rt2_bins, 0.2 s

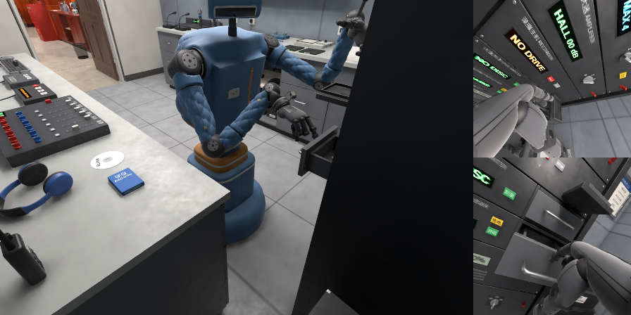R 561 -81 84, 47 0 -88, 83 -34 44, 56, tips 17 -5 124, 28 93 126, 6 44 75, -13 40 66. L 562 120 408, -9 -99 7, -90 11 43, 96, tips 17 13 122, 29 -106 124, 6 -107 125, -18 -107 121. Camera 929 -809 544, -58 58 -57, 71 70 -1

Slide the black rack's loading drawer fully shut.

0 158 129 128 128 128 128 97 128 128 128 128 129 128 128 128 128 128 128 128 128 128 128 128 128 128 0 128 128 128 128 128 128 128 128 128 128 128 128
